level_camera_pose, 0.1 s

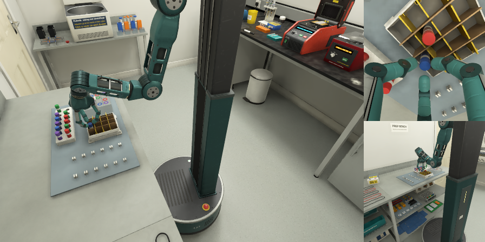R -417 619 712, -1 100 -1, 72 0 -69, 25, tips 0 -21 153, 18 10 152, -18 10 153. Base. Camera 705, 0 65 76, 100 0 0
R396655428499600499572500431025t500500500i500500500m500500500 B500500500

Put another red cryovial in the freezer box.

R393652427499600499574500433026
